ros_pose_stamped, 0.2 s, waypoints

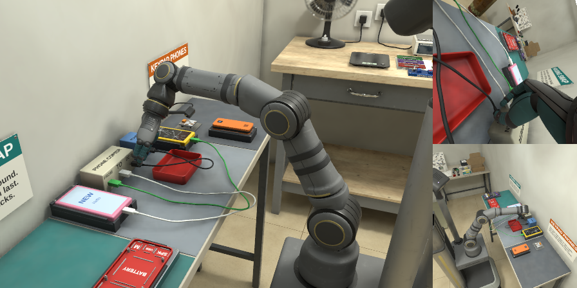R 530 22 895, 31 4 -95, -12 99 0, 5, tips 13 27 103, 14 52 104, 5 37 61. Base. Camera 68 742 1377, 31 -83 -46, -94 -35 0
pose: {position: {x: 0.5302, y: 0.0218, z: 0.8954}, orientation: {x: -0.060, y: 0.986, z: 0.009, w: 0.159}}
gripper: {position: 0.0048}
thumb: {thumb_x: 0.0130, thumb_y: 0.0272, thumb_z: 0.1033}
index: {index_x: 0.0136, index_y: 0.0523, index_z: 0.1040}
middle: {middle_x: 0.0050, middle_y: 0.0368, middle_z: 0.0615}
base: {forward: 0.0000, left: 0.0000, turn_left: 0.000}

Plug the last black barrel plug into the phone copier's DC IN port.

pose: {position: {x: 0.5259, y: 0.0216, z: 0.8801}, orientation: {x: -0.038, y: 0.987, z: 0.005, w: 0.159}}
gripper: {position: 0.0098}
thumb: {thumb_x: 0.0130, thumb_y: 0.0222, thumb_z: 0.1043}
index: {index_x: 0.0126, index_y: 0.0563, index_z: 0.1050}
middle: {middle_x: 0.0050, middle_y: 0.0368, middle_z: 0.0626}
